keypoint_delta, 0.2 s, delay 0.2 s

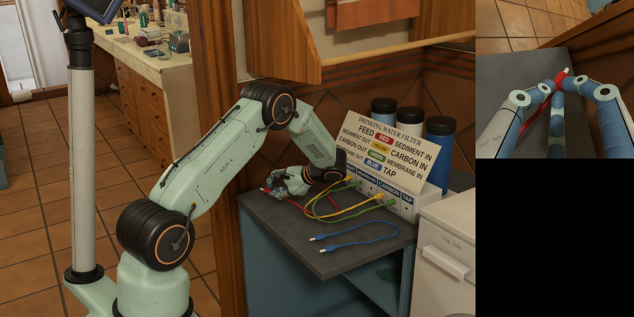R 62 710 1321, -65 56 52, 35 -39 85, 10, tips 0 -8 150, 17 10 147, -8 9 150. Base. Camera 1487, -3 41 91, 100 7 0

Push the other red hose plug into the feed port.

R493496502569496571577505543t500508496i500500500m511486492
